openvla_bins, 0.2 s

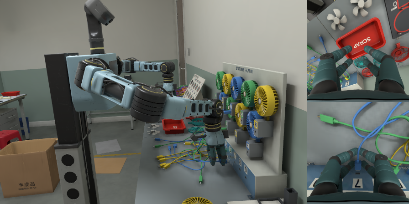R 251 234 922, 16 96 21, -1 -21 98, 0, tips 19 -5 129, 19 6 130, -19 14 131, -19 -13 131. L 99 13 1419, 7 97 22, 48 -22 85, 26, tips 18 21 131, 19 -21 131, -19 -21 131, -19 21 131. Base. Camera 1288, -7 -97 -22

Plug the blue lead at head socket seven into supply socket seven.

136 128 128 131 128 126 1 128 128 128 128 128 128 128 128 128 128 128 128 128 128 128 128 128 128 58 128 128 128 128 128 128 128 128 128 128 128 128 128 128 128
